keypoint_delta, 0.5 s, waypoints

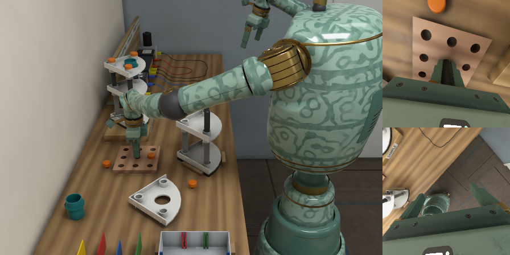R 239 512 1665, -22 96 16, 57 0 82, 110. L -214 813 1290, 0 100 0, 0 0 100, 19. Base. Camera 850, -1 48 88, 100 2 0

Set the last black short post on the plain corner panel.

R500500500 L527403502501501481501501518 B500500500
